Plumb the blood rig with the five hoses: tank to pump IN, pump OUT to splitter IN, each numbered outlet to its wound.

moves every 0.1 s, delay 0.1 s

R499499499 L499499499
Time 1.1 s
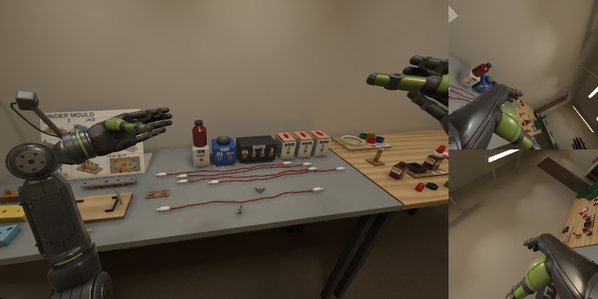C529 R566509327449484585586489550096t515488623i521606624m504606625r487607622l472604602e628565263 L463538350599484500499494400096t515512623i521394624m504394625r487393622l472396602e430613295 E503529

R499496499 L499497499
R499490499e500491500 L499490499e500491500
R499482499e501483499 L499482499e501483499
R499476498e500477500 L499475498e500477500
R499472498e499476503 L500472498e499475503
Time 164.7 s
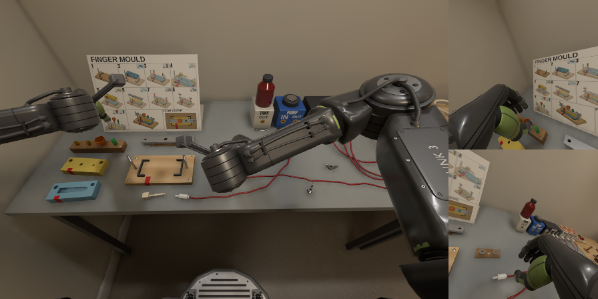C550 R511608334497596527551479583025t515527624i521567625m504567625r488567621l473569609e570550315 L410590361491588546575537445025t515473624i521434625m504433625r488433621l473431609e377544273 E500550

R548483511507511500500e532478488
R548483511507511499500e534487487
R548483511506511499500e535492485
R547483511506510500500e535493482
R546483511507510500500e533493481
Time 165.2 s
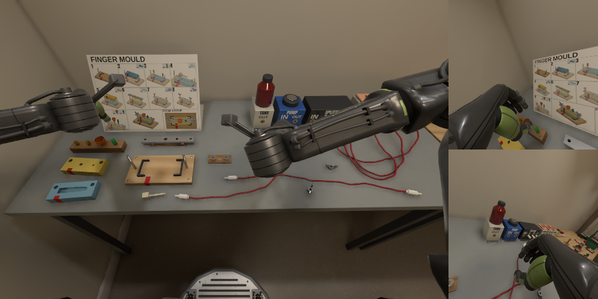C550 R540598341504592540568468566025t515527624i521567625m504567625r488567621l473569609e592537306 L410590361491588546575537445025t515473624i521434625m504433625r488433621l473431609e377544273 E500550

R541486509506509500500e528495482
R534488508505507500500
R525491506503505499500
R515494503
R507497501501501500500
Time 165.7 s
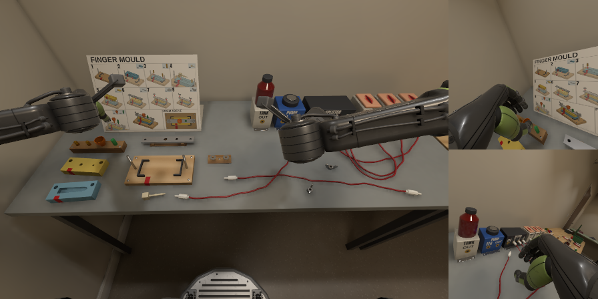C550 R556593346509589546575464556025t515527624i521567625m504567625r488567621l473569609e602535299 L410590361491588546575537445025t515473624i521434625m504433625r488433621l473431609e376545273 E500550

hold
hold
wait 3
R500500499
hold
R500499499
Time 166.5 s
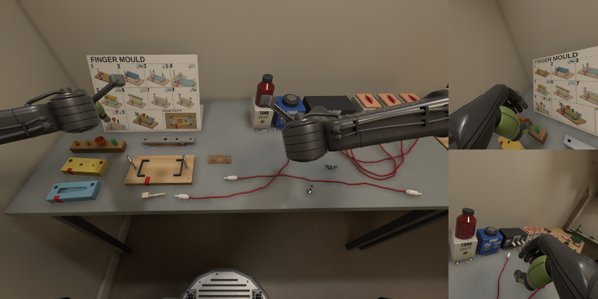C550 R557593346509588546575463555025t515527624i521567625m504567625r488567621l473569609e604536298 L410590361491588546575537445025t515473624i521434625m504433625r488433621l473431609e377545273 E500550

hold
hold
B500498500
B501493500
B503486500
B504479500
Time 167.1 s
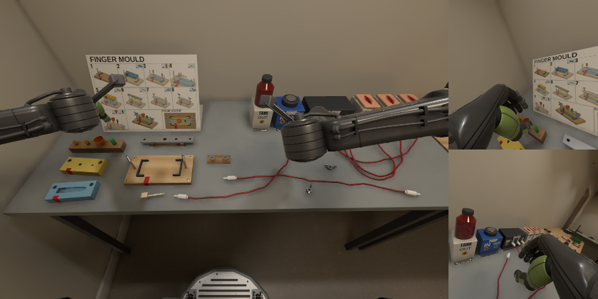C550 R557592346509588546575463555025t515527624i521567625m504567625r488567621l473569609e604536298 L410590361491588546575536445025t515473624i521434625m504433625r488433621l473431609e377545273 E500550

B505471500
B506464500
B508458501
B509453501
B510448501
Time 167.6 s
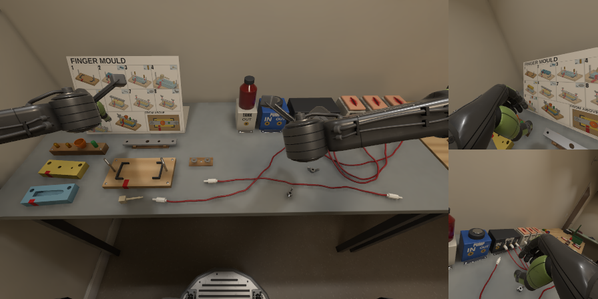C550 R557592346509588546575463555025t515527624i521567625m504567625r488567621l473569609e602536297 L410590361491588546575537445025t515473624i521434625m504433625r488433621l473431609e375544273 E500550

B510443500
B511440500
B511436500
B512434500
B512434501
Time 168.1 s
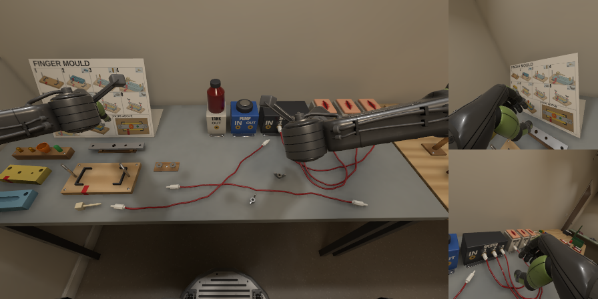C550 R557592346509588546575463555025t515527624i521567625m504567625r488567621l473569609e601536297 L410590361491588546575537445025t515473624i521434625m504433625r488433621l473431609e373544272 E500550

B512434501
B512433501
B512434500
B511438500
B511441500
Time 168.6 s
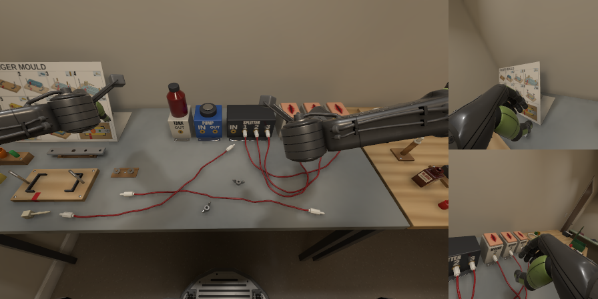C550 R556593346509588546575464555025t515527624i521567625m504567625r488567621l473569609e600536297 L410590361491588546575537445025t515473624i521434625m504433625r488433621l473431609e373545272 E500550

B510443501
B509448501
B508453500
B508460500
B507466500
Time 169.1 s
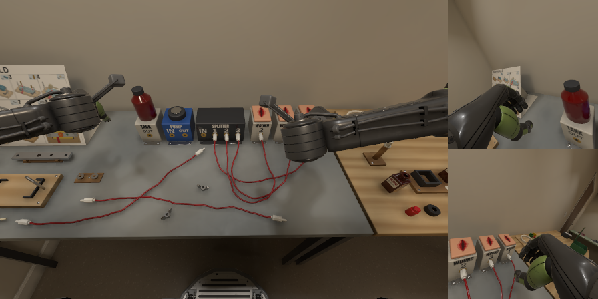C550 R556593346509588546575464555025t515527624i521567625m504567625r488567621l473569609e600536297 L409590360491588546575537445025t515473624i521434625m504433625r488433621l473431609e373545272 E500550

B505472500
B503479500
B502487500
B501494500
hold
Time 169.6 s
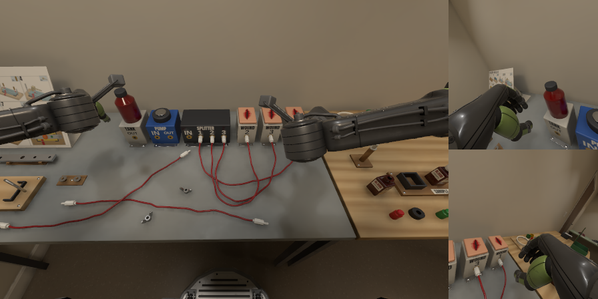C550 R556593346509588546575464555025t515527624i521567625m504567625r488567621l473569609e602536298 L409590360490588546575537445025t515473624i521434625m504433625r488433621l473431609e375545272 E500550

hold
hold
hold
hold
hold
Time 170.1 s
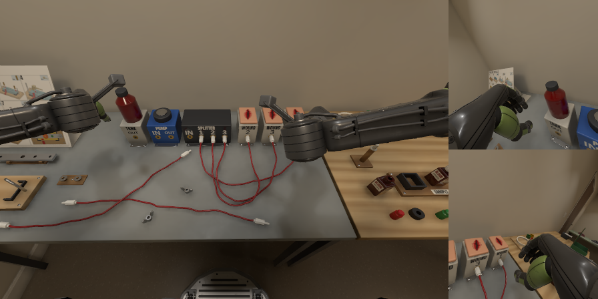C550 R557592346509588546575463555025t515527624i521567625m504567625r488567621l473569609e604536298 L410590361491588546575537445025t515473624i521434625m504433625r488433621l473431609e377545273 E500550

hold
hold
R503499500 L504501499499500500500
R508499502 L510504500498501499500
R514498505 L521509502496501499500
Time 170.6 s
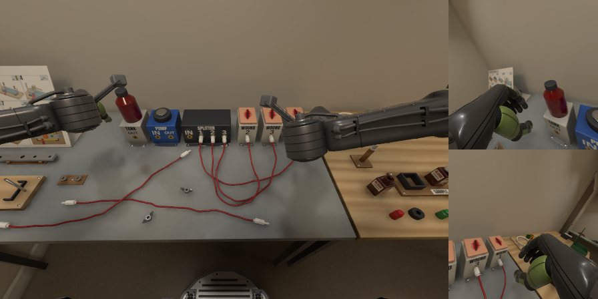C550 R558592347509588546575463555025t515527624i521567625m504567625r488567621l473569609e604536298 L411591361491589545575536444025t515473624i521434625m504433625r488433621l473431609e377544274 E500550

R519498507 L530513503494502499500
R525498508 L539518504492503498500
R528497509 L544521504490503497500e525498533
R528497510 L546522504490503497500e529499534
R528497510 L545522504490503497500e532502533
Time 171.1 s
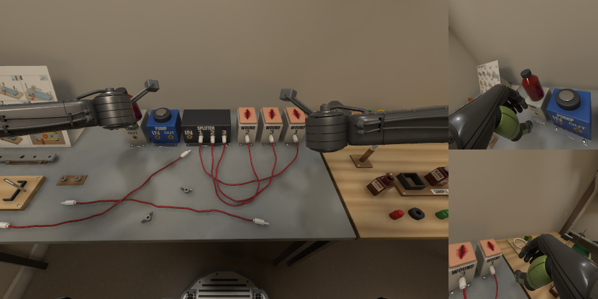C550 R569592351509588546575463555025t515527624i521567625m504567625r488567621l473569609e613537290 L430601363497595532573524436025t515473624i521434625m504433625r488433621l473431609e386544287 E500550

R528497510 L544523504490503497500
R527497510e514501482 L543524505490503497500
R527497510e512501483 L540526504491503497500
R527496510e511503484 L536529504491503498500
R524497509 L528529503492503498500
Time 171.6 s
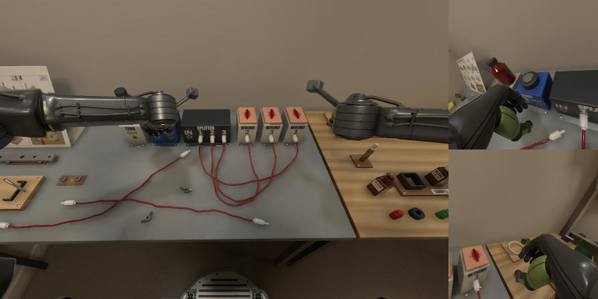C550 R584591357509588546575464555025t515527624i521567625m504567625r488567621l473569609e621538279 L453615365503599514570508429025t515473624i521434625m504433625r488433621l473431609e403548303 E500550

R520497508 L521526502494502498500
R513497505 L513519501497501498500
R508497502 L506511500
L501504499500500500500
hold
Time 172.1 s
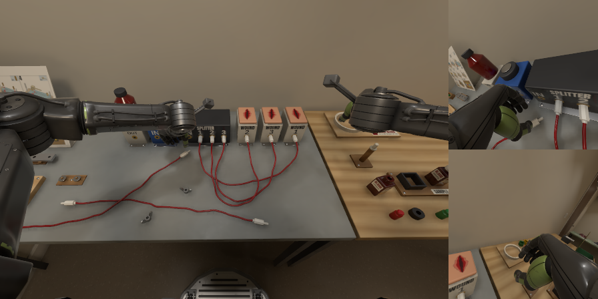C550 R593590361509588546575464555025t515527624i521567625m504567625r488567621l473569609e624540274 L462627366506600506569500427025t515473624i521434625m504433625r488433621l473431609e412555308 E500550

R499499499
L499499499
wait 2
R498498499 L498499499
L497499499
R498498499
hold
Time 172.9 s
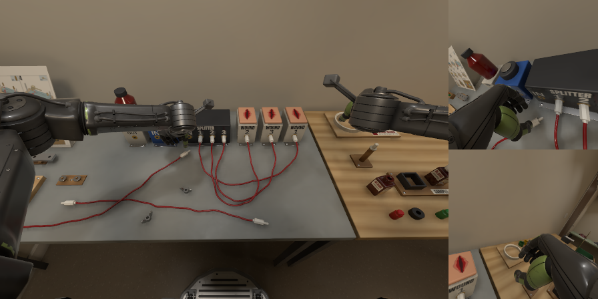C550 R593590361509588546575464555025t515527624i521567625m504567625r488567621l473569609e624540274 L462627366505600506569500427025t515473624i521434625m504433625r488433621l473431609e412555308 E500550

hold
L499504498
L498509497500499500500e502502501
Re499497501 L497516496
L497520495500498500500
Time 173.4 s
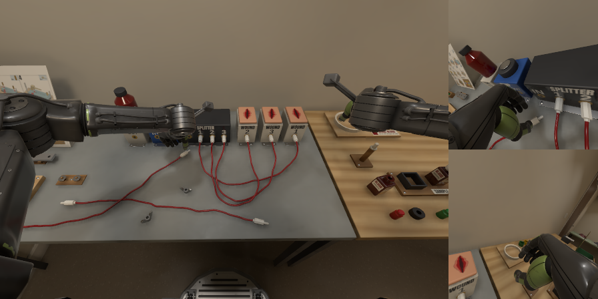C550 R593590361509588546575464555025t515527624i521567625m504567625r488567621l473569609e624539274 L462629365505600506569500428025t515473624i521434625m504433625r488433621l473431609e413555308 E500550

L497521496
L497520497
L498513498
L499507498
hold
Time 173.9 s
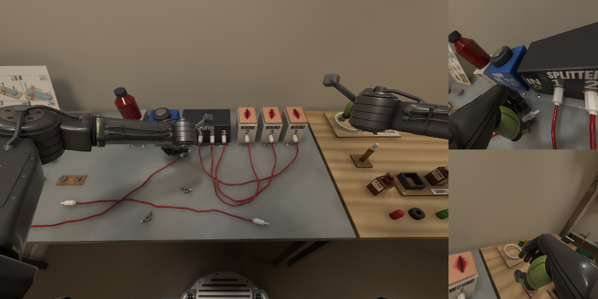C550 R593590361509588546575464555025t515527624i521567625m504567625r488567621l473569609e624539274 L461640364505600505570500429025t515473624i521434625m504433625r488433621l473431609e414561308 E500550

hold
hold
L501501499500499499500t500495500i500503500m500505500r500505500l500505500
L502503499
L501505499500499500500m500505500l500505500
L500505499t500496500i500503500m500505500r500505500l500505500
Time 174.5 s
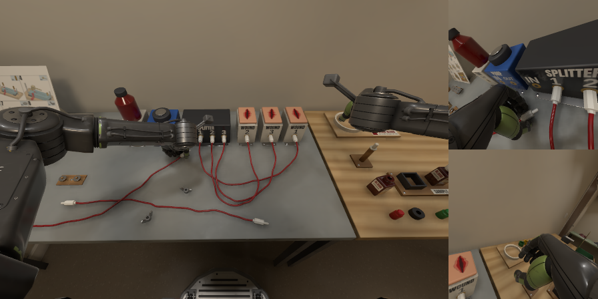C550 R593590361509588546575464555025t515527624i521567625m504567625r488567621l473569609e624539274 L461641364506600505571500430019t515470624i521436625m504437625r488436622l472435609e414562308 E500550

L500505498t500496500i500503500r500505500l500505500
Lt500496500i500503501m500504501r500505500l500505500
Lt500501500i500503501m500499501r500505500l500505500
Li500504500r500505500l500505500
Lt500498499i500503499m500499500r500503500
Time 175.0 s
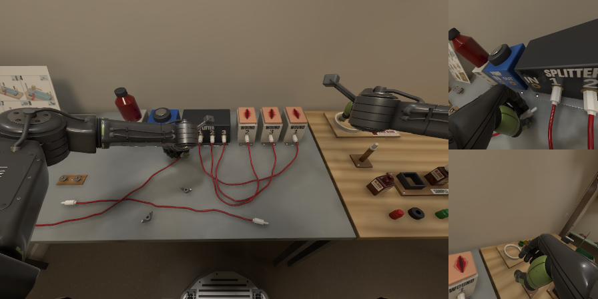C550 R593590361509588546575463555025t515527624i521567625m504567625r488567621l473569609e624539275 L461641365505600506571501430013t515467625i521439626m504440625r488443622l472442609e415563309 E500550

L500505497t501484495i499508497m500503499r500501500l501500500
Lt503471489i499514495m500506498l500499500
Lt505463482i499518492m501510496
Lt505465483i499519492
Lm501510497
